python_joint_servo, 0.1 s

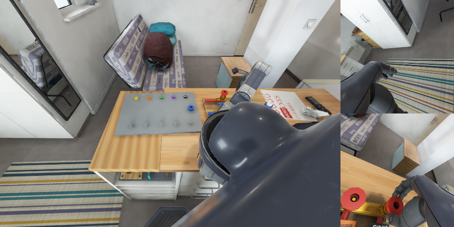R joints 73 64 19 39 -3 -67 -24, 249 -843 1028, 0 0 -100, 46 -89 0, 33, tips 15 22 124, 24 69 125, 6 71 125, -11 43 56, -22 42 51. L joints 89 54 -77 120 50 -82 18, 422 329 1065, 0 0 -100, -100 0 0, 96, tips 15 12 123, 21 -106 124, 4 -106 125, -13 -107 122, -28 -104 102. Torso joints 690. Base. Head -45 48. Camera 88 -57 1549, 47 -47 -74, -71 -71 0
right.servo_j([1.277, 1.117, 0.324, 0.673, -0.049, -1.164, -0.411])
right.gripper.move(0.033)
right.move_thumb(0.015, 0.022, 0.124)
right.move_index(0.024, 0.069, 0.125)
right.move_middle(0.006, 0.071, 0.125)
right.move_ring(-0.011, 0.043, 0.056)
right.move_little(-0.022, 0.042, 0.051)
left.servo_j([1.554, 0.940, -1.345, 2.090, 0.874, -1.423, 0.309])
left.gripper.move(0.096)
left.move_thumb(0.015, 0.012, 0.123)
left.move_index(0.021, -0.106, 0.124)
left.move_middle(0.004, -0.106, 0.125)
left.move_ring(-0.013, -0.107, 0.122)
left.move_little(-0.028, -0.104, 0.102)
torso.move(0.690)
base.move(0.000, 0.000, 0.000)
head.move(-0.784, 0.837)

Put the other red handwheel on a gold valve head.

right.servo_j([1.277, 1.110, 0.325, 0.663, -0.048, -1.146, -0.412])
right.gripper.move(0.018)
right.move_thumb(0.016, 0.039, 0.120)
right.move_index(0.023, 0.061, 0.123)
right.move_middle(0.006, 0.062, 0.122)
right.move_ring(-0.011, 0.043, 0.055)
